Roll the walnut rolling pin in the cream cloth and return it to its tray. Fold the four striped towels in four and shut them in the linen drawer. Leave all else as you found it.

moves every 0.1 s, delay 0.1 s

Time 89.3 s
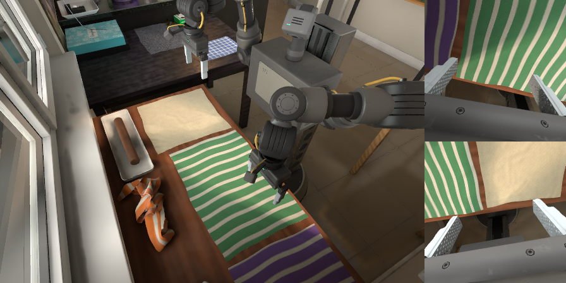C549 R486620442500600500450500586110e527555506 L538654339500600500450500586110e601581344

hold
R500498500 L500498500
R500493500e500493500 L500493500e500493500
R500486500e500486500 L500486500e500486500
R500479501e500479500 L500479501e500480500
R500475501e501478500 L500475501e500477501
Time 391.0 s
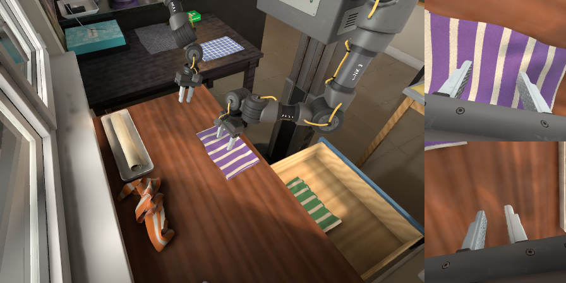C549 R468673461474592470419462456029e456570525 L512687410478597487450500586069e595633394

hold
L500501500
L500502500
L501505500
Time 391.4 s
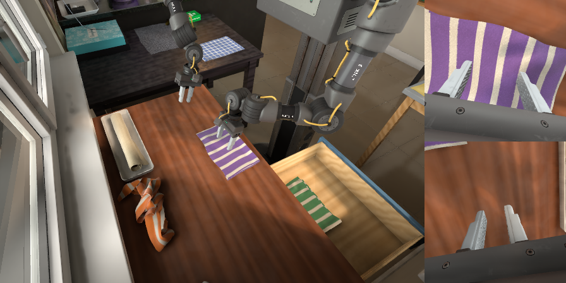C549 R468673461474592470419462456029e456570525 L512687410478597487449500586069e594633394

L502507501500500501503
L502508501
L502509501
L502509502500499500500
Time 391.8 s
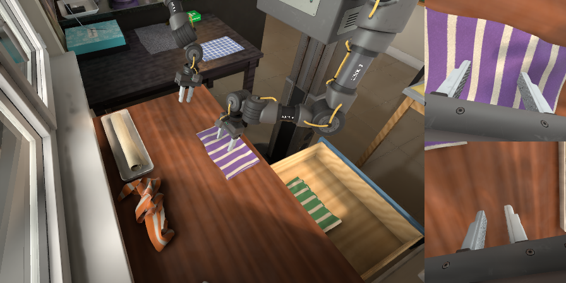C549 R468673461474592470419462456029e456570525 L513690411477596486449500586072e594633391

L503510502
L503509501
L502508500
L501505500
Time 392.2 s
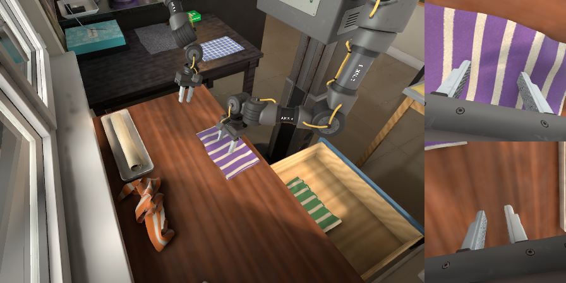C549 R468673461474592470419462456029e456570525 L513694411478596486449500586072e594632388

L501504501501499500500
hold
hold
hold
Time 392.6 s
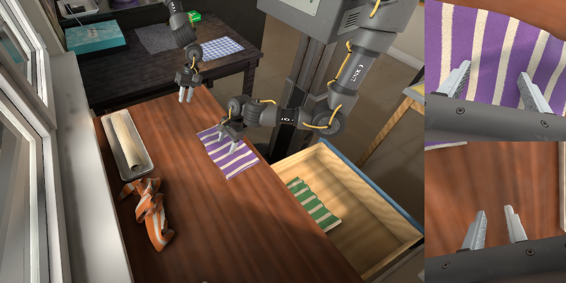C549 R468673461474592470419462456029e456570525 L514696411478597487448500585072e594632387

hold
L500501500
L499502500
L499503499
L499503499
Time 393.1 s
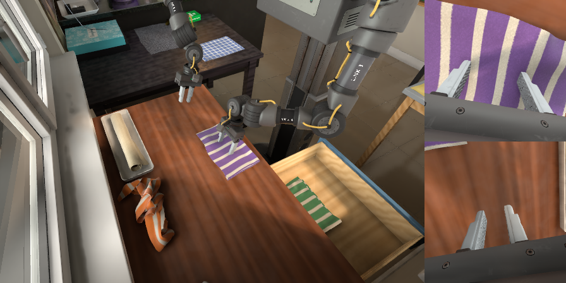C549 R468673461474592470419462456029e456570525 L514696411478597487448500585072e594632387

L500504499
L500503500500500500495
L500504500
hold
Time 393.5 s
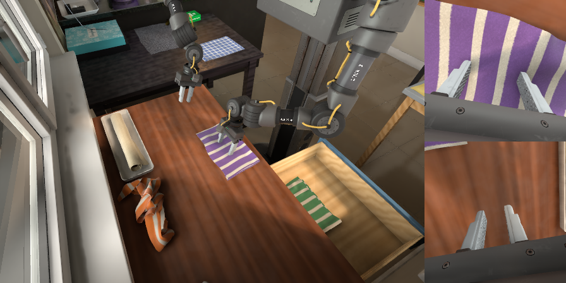C549 R468673461474592470419462456029e456570525 L513697411478597486448500585068e593631387

hold
L500503500500501500493
hold
hold
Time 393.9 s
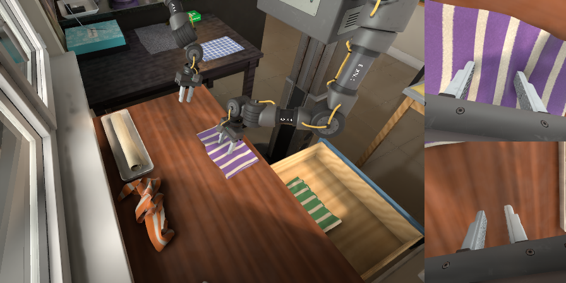C549 R468673461474592470419462456029e456570525 L513697411478596486448500586061e593631387

hold
L500504499500500500495
L500503499
L501503499500500500494
hold
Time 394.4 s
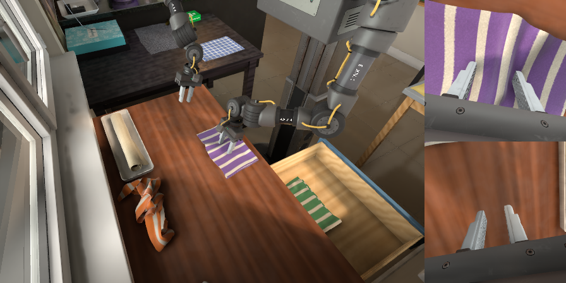C549 R468673461474592470419462456029e456570525 L513697411477596486448500586056e593631387

L501504499500500500494
hold
L501503500500500500493
hold
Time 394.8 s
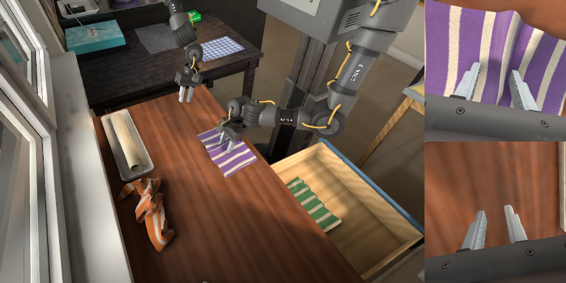C549 R468673461474592470419462456029e456570525 L513697411477596486448500586045e593631386

hold
L500504499
L500504499501500499495
L501503500
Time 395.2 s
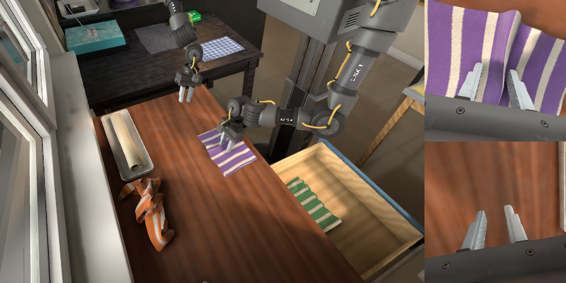C549 R468673461474592470419462456029e456570525 L513697411477596486448500586038e593631386

L501503500500500500494
hold
L500504499500500500494
hold
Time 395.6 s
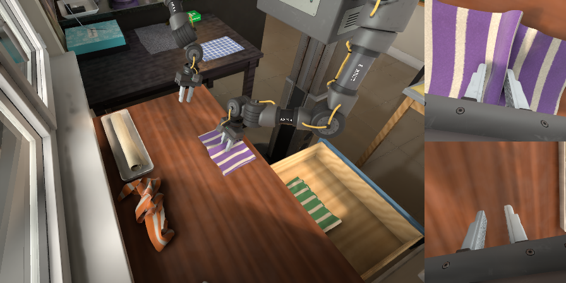C549 R468673461474592470419462456029e456570525 L513697411477596486448500585028e593631386

L501503499500500500494
hold
L500503500500500500494
hold
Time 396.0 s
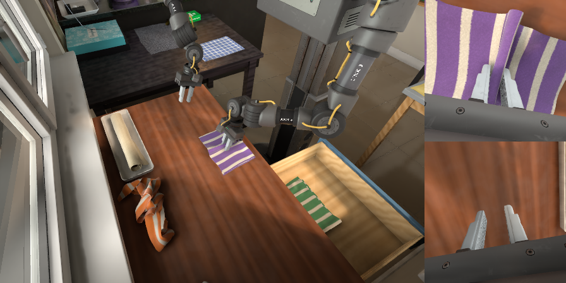C549 R468673461474592470419462456029e456570525 L513697411477596486448500585016e593631386

L501504500500500499495
hold
L501503500500500500495
L501503500500500500495
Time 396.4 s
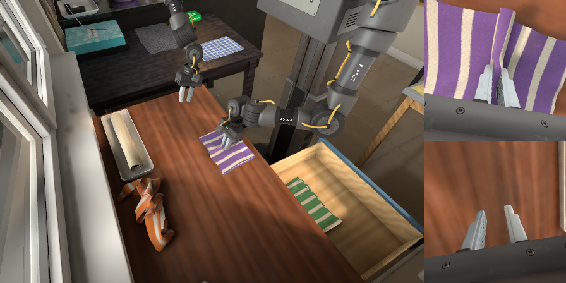C549 R468673461474592470419462456029e456570525 L513697411477596486448500585010e593631387

L501504499500500500495
L501504499500500500495
hold
hold
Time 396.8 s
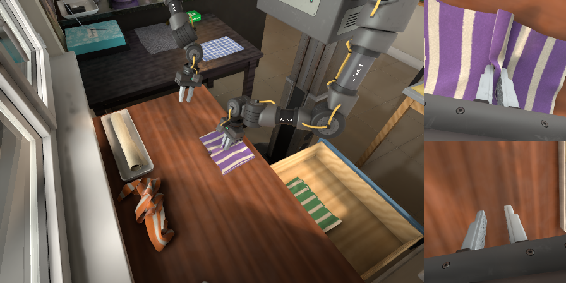C549 R468673461474592470419462456029e456570525 L513697411477596486448500585008e593631386

L501503499
hold
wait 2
L500504500e496498497
Le489495492
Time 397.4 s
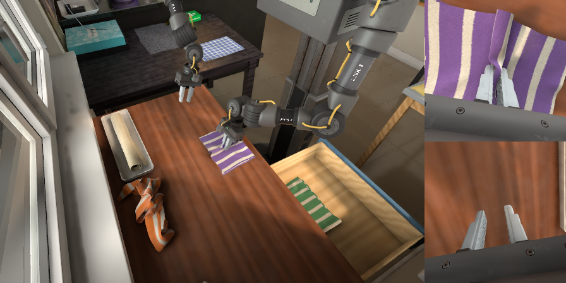C549 R468673461474592470419462456029e456570525 L513697411477596486448500585008e593631386

Le483491486
L501504499501500499500e480489484
Le478488484
Le476486483
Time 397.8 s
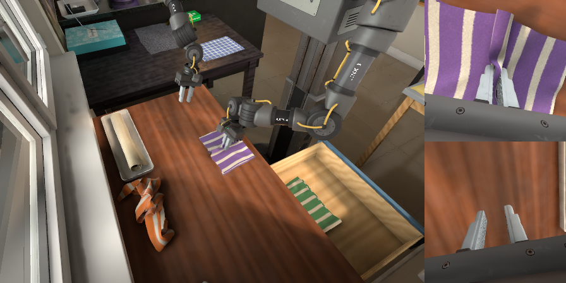C549 R468673461474592470419462456029e456570525 L513697411477596486448500585008e588628381

Le474484483
Le473482483
L501503499e474482485
L501500499501500499500e484487489
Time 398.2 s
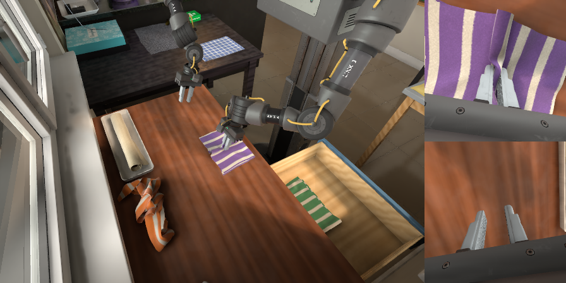C549 R468673461474592470419462456029e456570525 L513697411477596486448500585008e578622375

L501497499502500500500
L501492499503500501500
L501487499503500502500
L502483500503500502500
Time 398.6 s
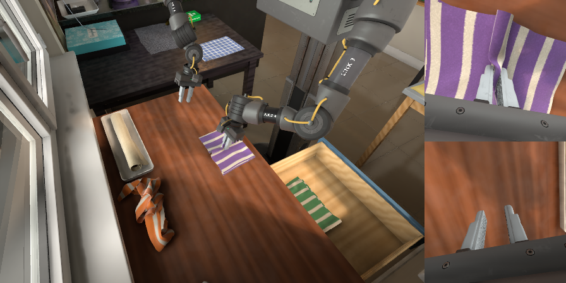C549 R468673461474592470418462456029e456570525 L513696411477597489448497585008e575619371

L502482500504500501500
L501482499504500501500
L501483499504500501500e502497493
L502483498504500502500e500494489
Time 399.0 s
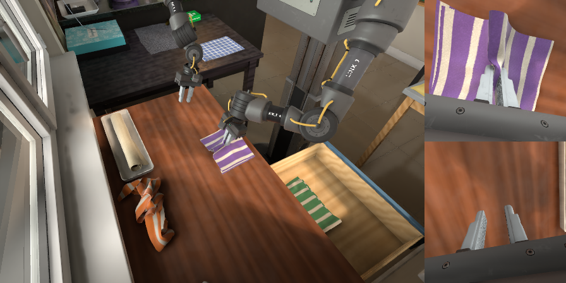C549 R468673461474592470418462456029e456570525 L514688411474596494448491585008e577619369

L502481498504500503500e502493487
L504481497505500503500e505494487
L505479496505500503500e507494486
L506479494505500503500e506490481
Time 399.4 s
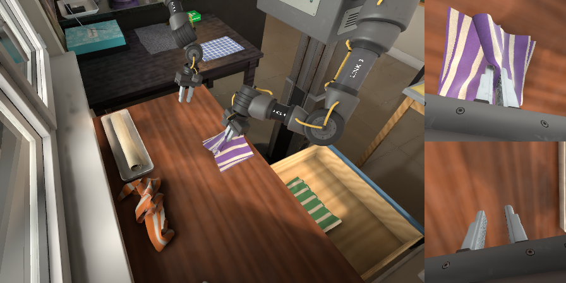C549 R468673461474592470419462456029e456570525 L515680410470595500449484584007e579617365

L506478494505501503500e504485477
L507479493506501503500e504481475
L509481493506501502500e507481474
L509482492506500502500e512485477
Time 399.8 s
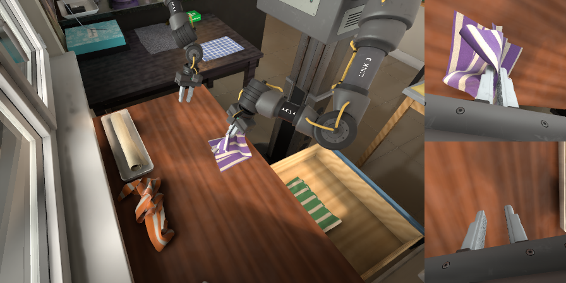C549 R468673461474592470418462456029e456570525 L518671407466594507450475583007e581611356

L510484492505500503500e517490481
L510487492505500503500
L511491492505501503500
L512494492504501502500
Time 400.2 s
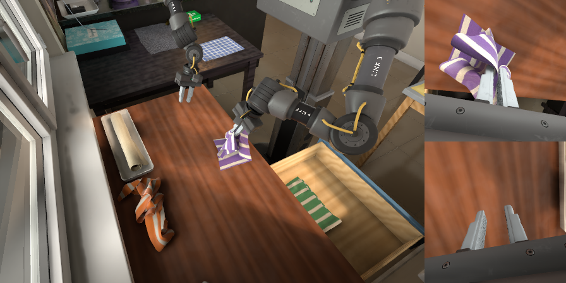C549 R468673461474592470419462456029e456570525 L522665404463592514452468581007e587607348

L513496492503501502500
L516497492503501502500e528500493
L519497491e531500493
L522497490502500501500
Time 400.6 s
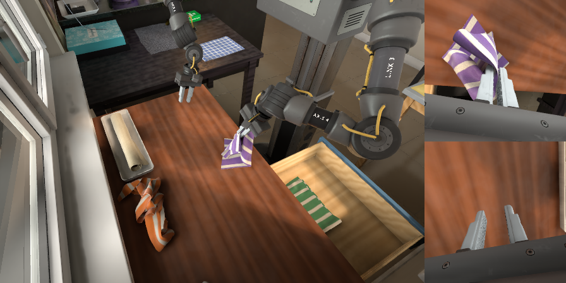C549 R468673461474592470418462456029e456570525 L528664401461590519454463581007e597606343

L523497490502500501500
L524498490503501502500
L525498491503501502500
L526498490502501501500
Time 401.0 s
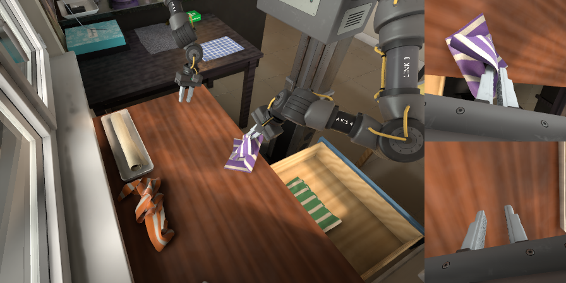C549 R468673461474592470419462456029e456570525 L536663397459589521455460580007e610603340

L527498490502501501500
L527499491502501501500
L527499491502500501500
L525499491502500501500
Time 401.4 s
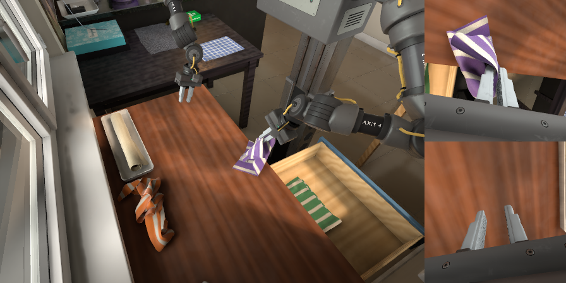C549 R468673461474592470419462456029e456570525 L548662393458587525456457579007e625598337

L524500491502500501500
L524501492
L524502493501501501500
L525504493
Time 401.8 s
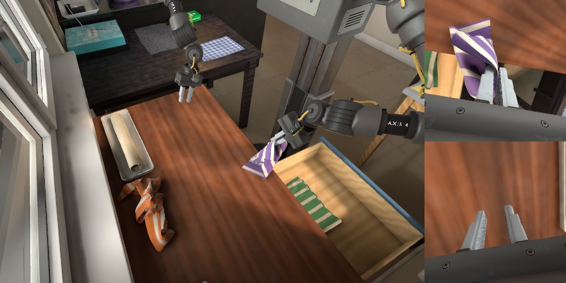C549 R468673461474592470419462456029e456570525 L558662389457586527457455578007e637591335

L525506493
L526508493
L526510494
L525512494
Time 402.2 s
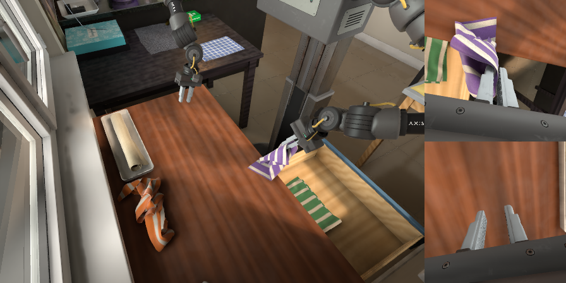C549 R468673461474592470419462456029e456570525 L568665386457586527458454578007e647584335

L524513494501501500500
L521513493
L519513493
L516514494
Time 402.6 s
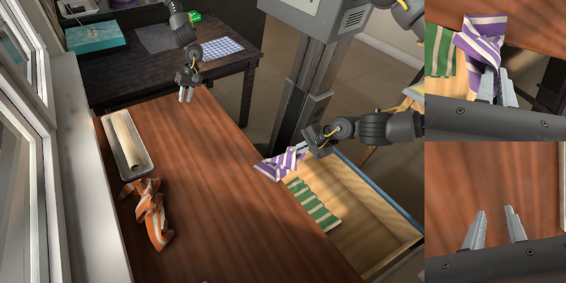C549 R468673461474592470419462456029e456570525 L577670384457586528459453578007e654579335

L513514494
L510516494
L507518493
L507522494
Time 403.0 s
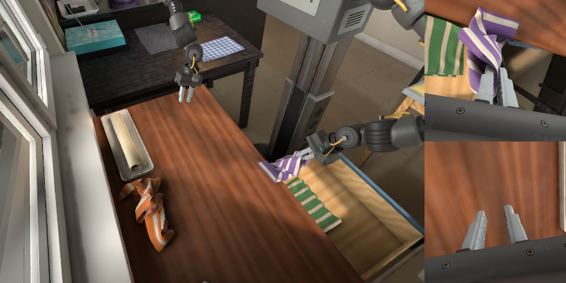C549 R468673461474592470419462456029e456570525 L582676381457586529459453578007e656578336

L506524494
L506526495
L505525495
L505523496
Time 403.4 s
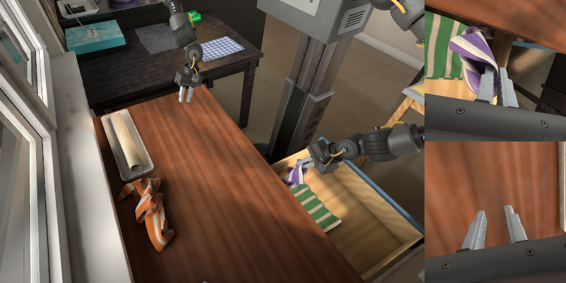C549 R468673461474592470419462456029e456570525 L584686379457586529459453578007e657583339

L504520496
L503515497
L502510498
L501505499
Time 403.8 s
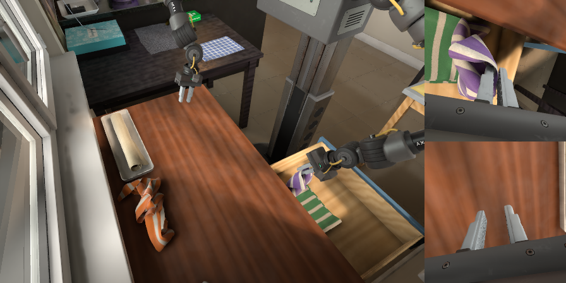C549 R468673461474592470419462456029e456570525 L585693377457586528459453578007e656588341

hold
L500500500
hold
hold
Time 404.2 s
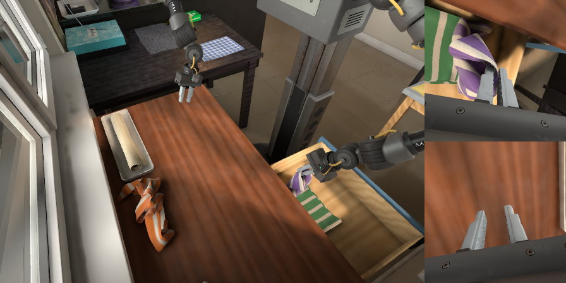C549 R468673461474592470419462456029e456570525 L586694377457586528459453578007e656588342

hold
hold
hold
hold
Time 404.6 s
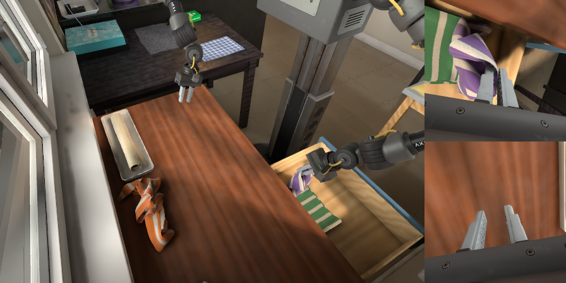C549 R468673461474592470419462456029e456570525 L586694377457586528459453578007e656588342

hold
hold
hold
hold
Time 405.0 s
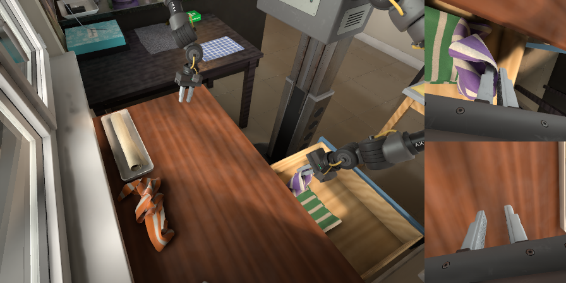C549 R468673461474592470419462456029e456570525 L586694377457586528459453578007e656588342

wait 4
L500498500
L500495501500500501500
L500490501
L499485502501500501500
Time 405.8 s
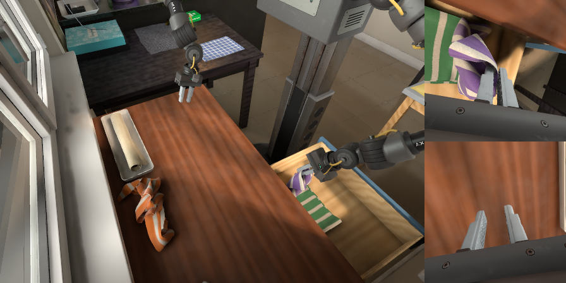C549 R468673461474592470419462456029e456570525 L586693377457586528459453578007e656588342

L499481502501500501500
L498478503501500501500
L498476503501500501500
L498475503501500501500
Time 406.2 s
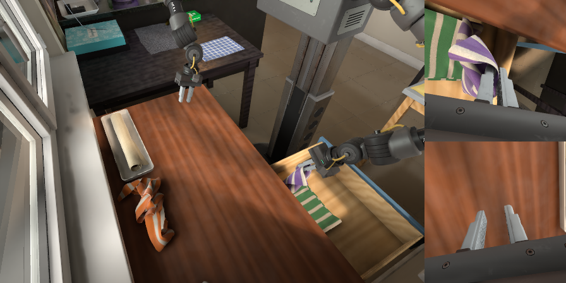C549 R468673461474592470419462456029e456570525 L585686378456585529459452578007e657583339

L498475504501500501500
L497474504501500502500
L497476504
L497479505501500501500
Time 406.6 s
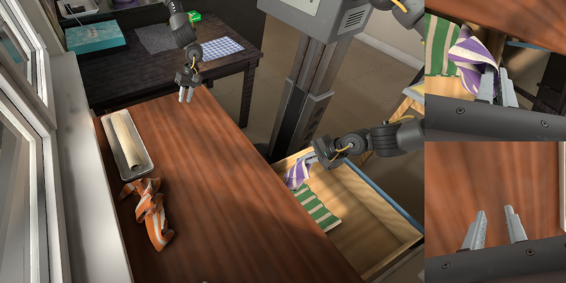C549 R468673461474592470419462456029e456570525 L584677380455584530460451577007e658576336

L495480508502500502500
L493480511503500502500
L491480516503500502500
L488480520504500502500
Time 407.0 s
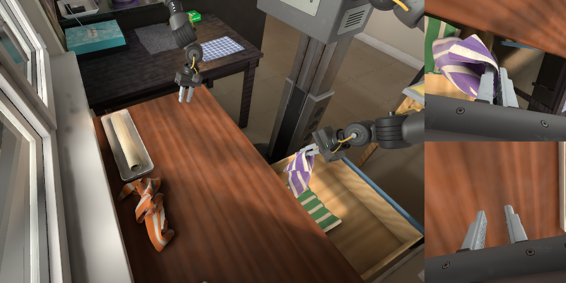C549 R468673461474592470419462456029e456570525 L582668383452582532461448576007e658571335

L485480524504500502500
L483480526504500502500
L483481527505500502500
L484482527505500503500e492514502
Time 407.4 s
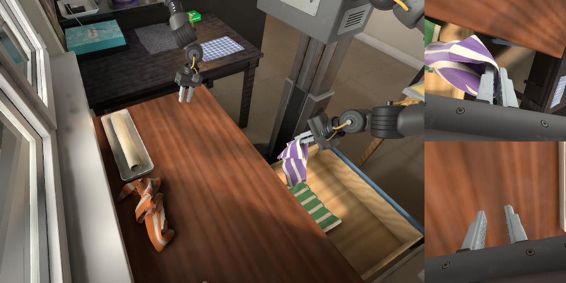C549 R468673461474592470419462456029e456570525 L577660392450579536463443573007e657574335

L485485525504500503500
L487487521504500502500
L490490515504500501500
L494493510503500501500
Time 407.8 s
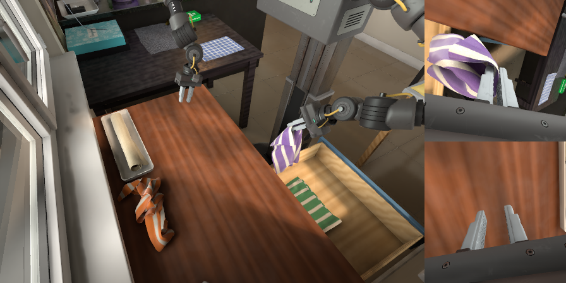C549 R468673461474592470419462456029e456570525 L571653401448575541465438570007e655580336

L497497505
hold
hold
hold
